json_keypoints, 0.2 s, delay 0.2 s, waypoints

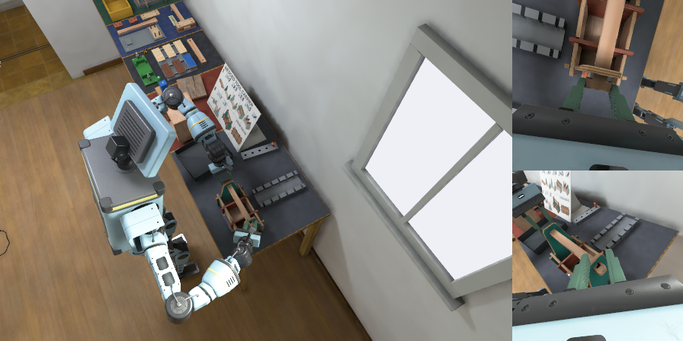R 422 -370 268, 57 68 -47, 77 -64 0, 27. L 428 -80 195, 1 -35 -94, -100 -1 0, 41. Base. Camera 172 -882 1791, 23 43 -87, 88 -48 0
{"right": {"points": [353.7, -450.7, 324.2, 403.7, -354.4, 267.8, 440.0, -384.7, 268.0]}, "left": {"points": [426.9, -38.5, 308.0, 397.4, -80.3, 195.3, 458.0, -79.8, 195.5]}, "base": [0.0, 0.0, 0.000]}

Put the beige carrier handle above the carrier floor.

{"right": {"points": [353.8, -450.8, 325.0, 402.8, -354.7, 267.4, 439.2, -384.8, 267.5]}, "left": {"points": [427.5, -41.6, 309.0, 402.8, -83.2, 196.3, 453.5, -82.7, 196.4]}, "base": [0.2, -0.1, 0.000]}
